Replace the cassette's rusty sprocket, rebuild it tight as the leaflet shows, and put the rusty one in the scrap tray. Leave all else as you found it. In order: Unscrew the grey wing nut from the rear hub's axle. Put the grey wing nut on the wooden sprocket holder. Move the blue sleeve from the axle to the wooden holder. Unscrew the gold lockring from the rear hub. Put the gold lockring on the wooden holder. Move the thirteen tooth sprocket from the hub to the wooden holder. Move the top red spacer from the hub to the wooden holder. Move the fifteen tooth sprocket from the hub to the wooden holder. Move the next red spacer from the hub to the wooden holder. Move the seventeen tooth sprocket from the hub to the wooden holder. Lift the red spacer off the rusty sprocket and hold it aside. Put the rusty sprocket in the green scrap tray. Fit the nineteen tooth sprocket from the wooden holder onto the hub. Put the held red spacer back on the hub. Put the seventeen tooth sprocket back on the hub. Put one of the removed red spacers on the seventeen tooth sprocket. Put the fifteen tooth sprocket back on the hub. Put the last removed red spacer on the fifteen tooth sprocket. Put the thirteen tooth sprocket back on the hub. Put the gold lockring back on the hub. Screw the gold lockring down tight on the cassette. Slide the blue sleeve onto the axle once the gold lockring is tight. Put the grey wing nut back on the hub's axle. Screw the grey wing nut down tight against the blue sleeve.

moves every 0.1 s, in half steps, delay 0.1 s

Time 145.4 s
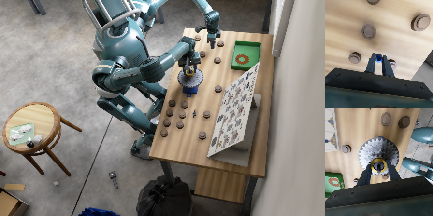C557 R490835515500600500400501492042e455752454 L524858576500600500525500597018e487791641

hold
R500500500500500500500
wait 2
R500500500500450500500
R500500500500402500500
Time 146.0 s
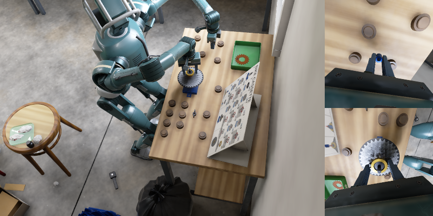C557 R491835514500600500400500497052e454751455 L524858576500600500525500597018e487791641

R500502500500386500500
R500500500500384500500
R500500500500384500500
R500500500500384500500
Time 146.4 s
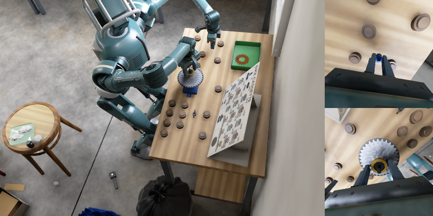C557 R491835514500600500432500426052e457758451 L524858576500600500525500597018e487791641

R500500500500384500500e508526486
R500500500500384500500
R500502500502384501500
R500502500502384501500e506524492
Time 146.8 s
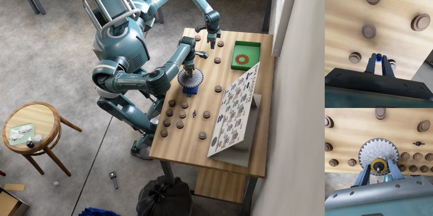C557 R491835514500600500514500401052e459764448 L524858576500600500525500597018e487791641

R500500500501384498500
R500498500501384498500
R500500500500382500500
R500502500500384500500
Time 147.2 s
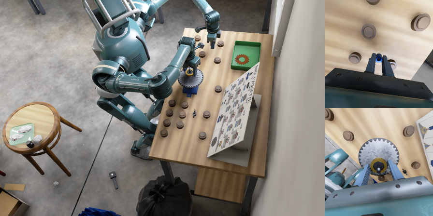C557 R491835514500600500590500457052e461771446 L524858576500600500525500597018e487791641

R500502500500384500500e504514498
R500500500500384500500
R499500502500384500500
R500500500500384500500
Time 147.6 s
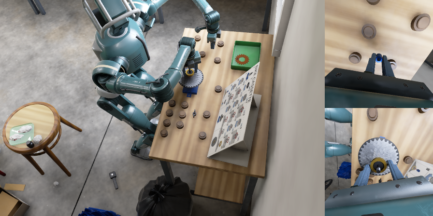C557 R491835514500600500595500532052e462774445 L524858576500600500525500597018e487791641

R500500500500384500500
R500500500500392500481
R500500500500432500500
hold
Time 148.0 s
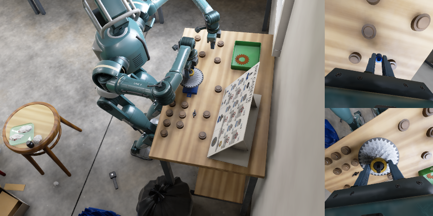C557 R491835514501600500538500593052e463779444 L524858576500600500525500597018e487791641

hold
hold
hold
R500500500500540500500e497488500
R500500500500578500500
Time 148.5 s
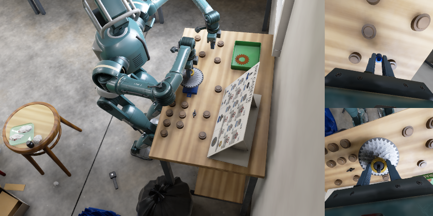C557 R491835514501600500528500596043e463779444 L524858576500600500525500597018e487791641

R500500500500592500500
R500500500500594500500
R500500500500594500500e496482502
R502500501500594500500
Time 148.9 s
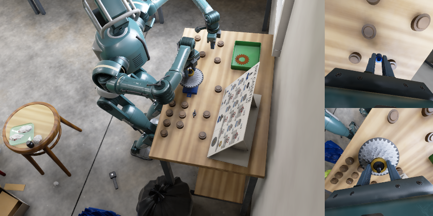C557 R491835514501600500580499560043e462776445 L524858576500600500525500597018e487791641

R502500501500596500500
R502500501500596500500
R502500501500594500500e496482505
R502500501500592500500
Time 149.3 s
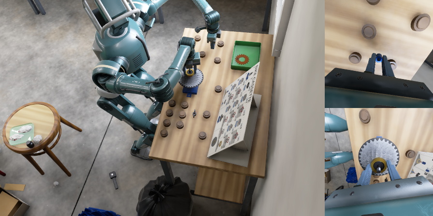C557 R490835514500600500600500493043e461773445 L524858576500600500525500597018e487791641

R502500501500580500500
R502500501500564500500
R500500500500548500500
R501500498500536500500
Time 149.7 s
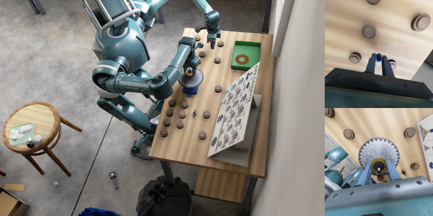C557 R491835514500600500578500438042e461769446 L524858576500600500525500597018e487791641

R501500498500532500500e496486505
R501500498500532500500
R500500500500532500500
R500500500500530500500
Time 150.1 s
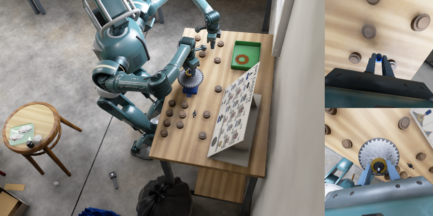C557 R491835514500600500559500419042e460767447 L524858576500600500525500597018e487791641

R500500500500530500500
R500500500500532500500
R501500498500532500500
R500500500500530500500
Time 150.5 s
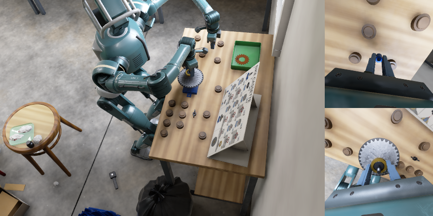C557 R491835514500600500538500408042e460766447 L524858576500600500525500597018e487791641

R500500500500530500500
R500500500500532500500
R500500500500532500500
R500500500500532500500
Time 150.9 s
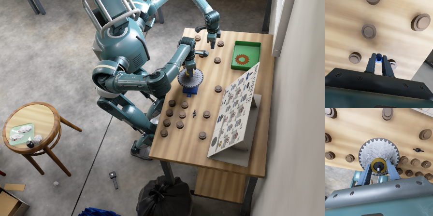C557 R491835514500600500516500401042e459764448 L524858576500600500525500597018e487791641

R500500500500538500500
R500500500500546500500
R500500500500550500500
R500500500500550500500
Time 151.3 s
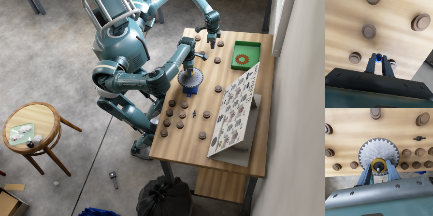C557 R491835514500600501486501401042e459763448 L524858576500600500525500597018e487791641

R500500500500552500500
R500500500499550502500e496482512
R500500500499538502500
R500500500499526502500
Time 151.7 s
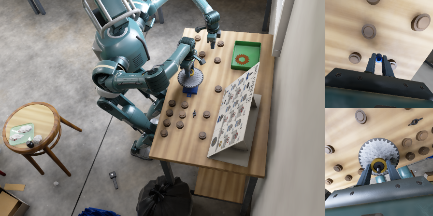C557 R491835514500600501452501412042e458760450 L524858576500600500525500597018e487791641

R500500500499520502500
R500500500500492500500
hold
hold
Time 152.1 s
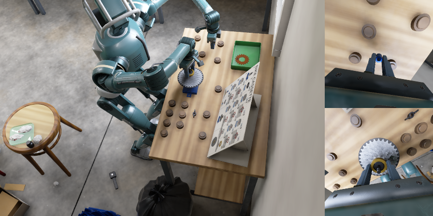C557 R491835514500600501444501417042e457759450 L524858576500600500525500597018e487791641

hold
hold
R500500500500498500514
R500500500500498500510
hold
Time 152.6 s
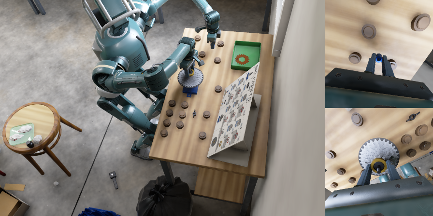C557 R491835514500600501446501416043e457759450 L524858576500600500525500597018e487791641

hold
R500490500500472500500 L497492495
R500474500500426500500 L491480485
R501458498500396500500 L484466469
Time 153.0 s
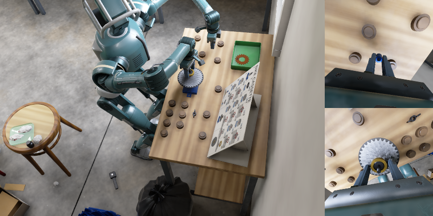C557 R491834514500600501454501411052e457760449 L524857576500600500525500597018e487791641

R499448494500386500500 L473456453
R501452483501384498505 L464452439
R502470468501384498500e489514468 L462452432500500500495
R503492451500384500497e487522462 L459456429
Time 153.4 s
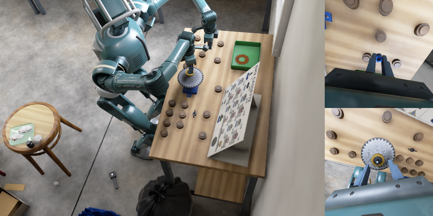C557 R491824513501600501534500406057e457762445 L519848567500600500525500597016e490788636

R504512434500384500500e481536447 L459458429499500502493
R504530424500384500500 L460460428499500502504
R504542421500384500500 L459458426
R504550424500384500500 L458460428e520464437
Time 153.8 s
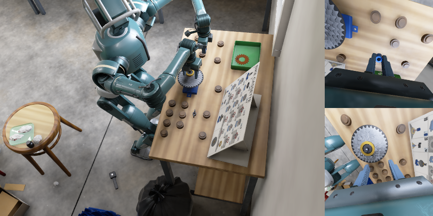C557 R491826499500600501594500466054e453770434 L510839551500600499525501597017e496782625

R504556427500384500500 L459462426e518466432
R503558431501384498500 L459464426e515470430
R504562434500384497500 L459466426
R503564438498384499500e471536469 L460470428
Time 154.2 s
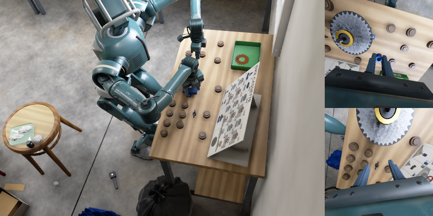C557 R492838483500600501587499550054e446781423 L500831535500600500525500597017e500775611

R504566444500384500500e474534474 L461474433
R504564457500410500500e481530482 L466480443
R502556471500456500500 L472488452
R501544483 L480496467
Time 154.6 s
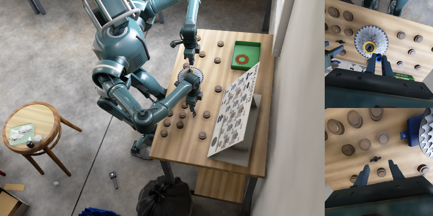C557 R493852471500600501525499597054e440789417 L492825521500600500525500597017e501770596

R501530493 L489504478
R500518500 L493508487
hold
R500502500
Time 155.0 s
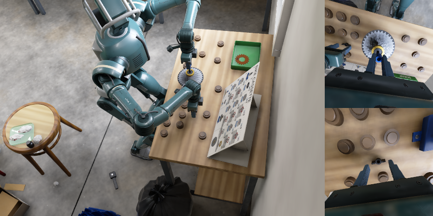C557 R493859469500600501520499598054e440792417 L489825515500600500525500597017e501770590

hold
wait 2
R500502500
R497506500498502499500 L503502500
R497510500 L504504498
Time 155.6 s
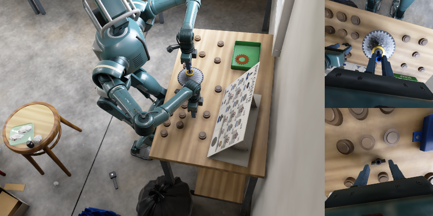C557 R493860469500600501520499598054e440793417 L489825515500600499525501597017e501770590

R497512500500502500500 L501506498
R498512499500502500500 L501508498
R498510499 L500508500
R500510500 L500508500
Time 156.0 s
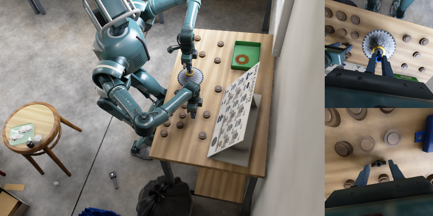C557 R493862469500600500522500598054e440794417 L489826515500600499525501597017e501771590

R500512500 L500508500
R500512500 L500508500
R500512500 L500510500
R500508500 L500510500
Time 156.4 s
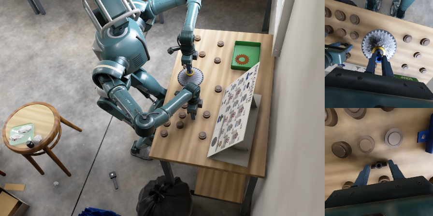C557 R493865469500600500522500598054e440795417 L489828515500600499525501597017e501772590

L500510500
L500510500
L500510500
L500510500
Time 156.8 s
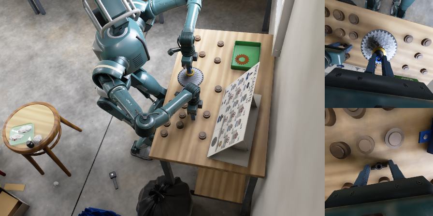C557 R492866469500600500522500598054e440795417 L489830515500600499525501597017e501773589

L500510500
L500510500
L500510500
L500508500
